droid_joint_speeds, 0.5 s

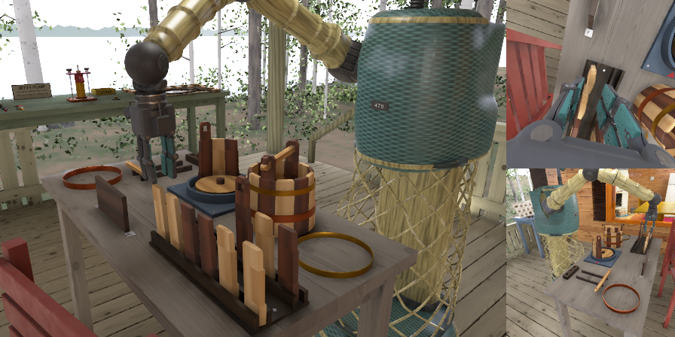R joints 121 7 29 68 -32 -64 119, 922 -89 978, -4 0 -100, -100 4 4, 34. Torso joints 624. Base. Camera 1326 688 1271, -63 -71 -32, -75 66 1

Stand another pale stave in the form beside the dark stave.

[-0.06, -0.02, -0.03, 0.00, 0.00, 0.07, 0.00, 0.69, 0.000, 0.000, 0.000, 0.000]
